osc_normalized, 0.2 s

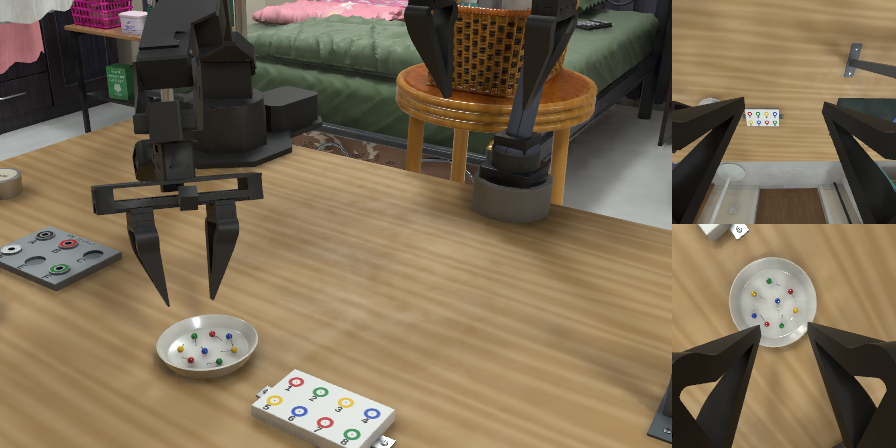R 474 -93 55, 20 26 -94, 88 -48 6, 39. L 336 122 250, -1 3 -100, -5 100 3, 66. Camera 876 400 408, -71 -56 -42, -62 78 0

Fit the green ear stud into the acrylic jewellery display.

[0.018, 0.004, 0.000, 0.014, -0.015, -0.039, 0.32, 0.000, 0.000, 0.000, 0.000, 0.000, 0.000, -1.00]
